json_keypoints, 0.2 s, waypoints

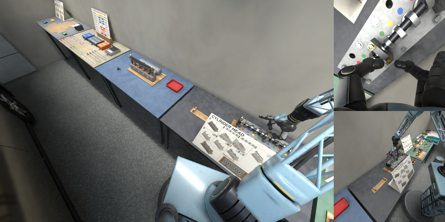R 610 -337 159, 0 0 -100, 95 32 0, 24, tips 0 -25 158, 30 123 159, 0 22 160, -30 125 157. Base. Camera 8 228 938, 54 20 -82, 35 -94 0
{"arm": {"points": [609.8, -337.1, 279.1, 589.0, -344.0, 159.1, 630.2, -330.0, 159.0], "thumb": [0.0, -24.6, 157.9], "index": [30.3, 122.8, 158.8], "middle": [0.0, 22.2, 160.0], "ring": [-30.3, 124.5, 157.2]}, "base": [0.0, 0.0, 0.000]}

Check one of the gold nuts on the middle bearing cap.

{"arm": {"points": [609.7, -337.1, 273.9, 589.3, -344.0, 153.9, 630.1, -330.2, 153.9], "thumb": [0.0, -23.9, 157.9], "index": [30.3, 125.0, 157.1], "middle": [0.0, 22.7, 159.8], "ring": [-30.3, 124.5, 157.4]}, "base": [-0.1, -0.2, 0.000]}
